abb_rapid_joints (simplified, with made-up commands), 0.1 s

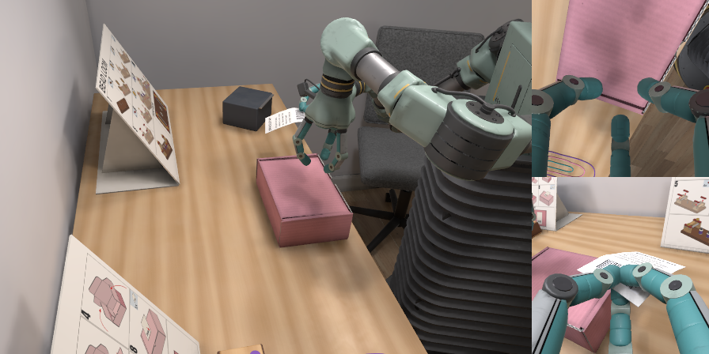R joints 34 18 -31 123 -161 63 -63, 554 20 163, 67 73 -14, 54 -60 -59, 0, tips 0 -6 146, 5 3 146, -6 4 147. L joints 104 44 -89 100 -123 119 -93, 512 240 164, 8 2 -100, -33 -94 -5, 36, tips 0 26 147, 23 -13 146, -22 -13 147. Torso joints 264. Base. Camera 534 1051 675, 9 -82 -57, -99 -13 4
T_ROB_R: MoveAbsJ [34.2,18.0,-31.1,122.6,-161.1,63.4,-63.1], v10, fine, tool0;
T_ROB_R: g_MoveTo 0.0;
T_ROB_R: Set_thumb [0.0,-6.3,145.7];
T_ROB_R: Set_index [5.4,2.8,145.7];
T_ROB_R: Set_middle [-6.4,4.0,146.6];
T_ROB_L: MoveAbsJ [103.8,43.9,-89.4,100.3,-123.5,119.3,-92.9], v10, fine, tool0;
T_ROB_L: g_MoveTo 35.6;
T_ROB_L: Set_thumb [0.0,25.6,146.5];
T_ROB_L: Set_index [22.7,-13.3,146.2];
T_ROB_L: Set_middle [-22.1,-12.7,146.5];
Set_torso [264.2];
Set_base [0.0,0.0,0.0];

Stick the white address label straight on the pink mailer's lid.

T_ROB_R: MoveAbsJ [36.2,13.4,-35.9,120.7,-161.3,63.4,-64.0], v300, fine, tool0;
T_ROB_R: g_MoveTo 13.2;
T_ROB_R: Set_thumb [0.0,10.6,135.8];
T_ROB_R: Set_index [-14.6,-8.2,130.6];
T_ROB_R: Set_middle [14.6,-9.0,130.5];
T_ROB_L: MoveAbsJ [103.8,43.3,-90.2,96.8,-125.2,118.4,-92.1], v150, fine, tool0;
T_ROB_L: Set_thumb [0.0,25.8,146.2];
T_ROB_L: Set_index [22.5,-13.3,146.3];
T_ROB_L: Set_middle [-21.9,-13.2,146.7];
Set_base [0.2,0.1,0.0];
